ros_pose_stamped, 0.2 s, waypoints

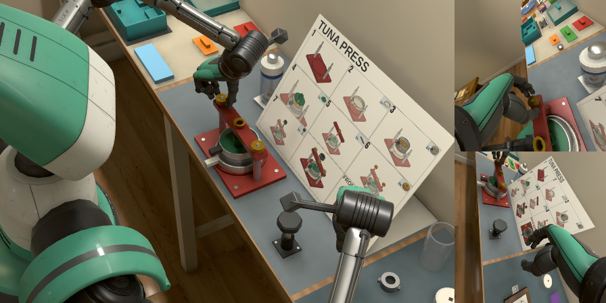R 465 -218 170, 0 -1 -100, 64 76 -1, 34, tips 15 22 124, 23 71 126, 6 71 125, -10 40 66, -21 39 60. L 461 230 121, 1 -1 -100, 24 -97 1, 32, tips 15 -23 124, 24 -70 125, 6 -71 125, -10 -40 66, -22 -39 60. Base. Camera 19 -672 1041, 30 60 -74, 89 -46 -1
right_pose: {position: {x: 0.4647, y: -0.2178, z: 0.1699}, orientation: {x: -0.343, y: -0.939, z: 0.005, w: 0.000}}
right_gripper: {position: 0.0339}
right_thumb: {thumb_x: 0.0150, thumb_y: 0.0222, thumb_z: 0.1242}
right_index: {index_x: 0.0233, index_y: 0.0709, index_z: 0.1257}
right_middle: {middle_x: 0.0060, middle_y: 0.0712, middle_z: 0.1253}
right_ring: {ring_x: -0.0097, ring_y: 0.0400, ring_z: 0.0658}
right_little: {little_x: -0.0215, little_y: 0.0390, little_z: 0.0597}
left_pose: {position: {x: 0.4606, y: 0.2296, z: 0.1213}, orientation: {x: 0.992, y: 0.122, z: 0.002, w: 0.004}}
left_gripper: {position: 0.0321}
left_thumb: {thumb_x: 0.0154, thumb_y: -0.0233, thumb_z: 0.1242}
left_index: {index_x: 0.0240, index_y: -0.0703, index_z: 0.1250}
left_middle: {middle_x: 0.0064, middle_y: -0.0706, middle_z: 0.1254}
left_ring: {ring_x: -0.0103, ring_y: -0.0400, ring_z: 0.0657}
left_little: {little_x: -0.0218, little_y: -0.0388, little_z: 0.0598}
base: {forward: 0.0000, left: 0.0000, turn_left: 0.000}

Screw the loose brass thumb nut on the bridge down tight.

right_pose: {position: {x: 0.4646, y: -0.2182, z: 0.1690}, orientation: {x: -0.343, y: -0.939, z: 0.005, w: 0.001}}
right_gripper: {position: 0.0337}
right_thumb: {thumb_x: 0.0152, thumb_y: 0.0216, thumb_z: 0.1237}
right_index: {index_x: 0.0232, index_y: 0.0702, index_z: 0.1247}
right_middle: {middle_x: 0.0060, middle_y: 0.0713, middle_z: 0.1247}
right_ring: {ring_x: -0.0098, ring_y: 0.0408, ring_z: 0.0651}
right_little: {little_x: -0.0216, little_y: 0.0394, little_z: 0.0586}
left_pose: {position: {x: 0.4611, y: 0.2302, z: 0.1213}, orientation: {x: 0.993, y: 0.121, z: 0.000, w: 0.003}}
left_gripper: {position: 0.0064}
left_thumb: {thumb_x: 0.0155, thumb_y: -0.0347, thumb_z: 0.1242}
left_index: {index_x: 0.0240, index_y: -0.0577, index_z: 0.1251}
left_middle: {middle_x: 0.0064, middle_y: -0.0598, middle_z: 0.1255}
left_ring: {ring_x: -0.0103, ring_y: -0.0400, ring_z: 0.0656}
left_little: {little_x: -0.0215, little_y: -0.0387, little_z: 0.0598}
base: {forward: 0.0000, left: -0.0007, turn_left: 0.000}
